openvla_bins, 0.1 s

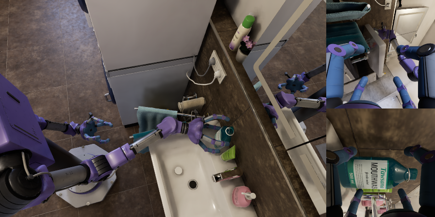R 302 139 1054, 98 18 0, -6 31 -95, 162, tips 0 -91 179, 90 0 179, 0 90 179, -92 0 179. L -373 144 1298, 93 1 -38, -16 -89 -42, 116, tips 0 67 179, 68 0 179, 0 -68 179, -68 -1 178. Camera 1958, 7 -42 -91

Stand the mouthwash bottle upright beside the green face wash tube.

128 128 128 128 128 128 208 128 128 128 128 128 128 128 128 128 129 128 128 128 128 128 128 128 128 152 128 128 128 128 128 128 128 128 128 128 128 128
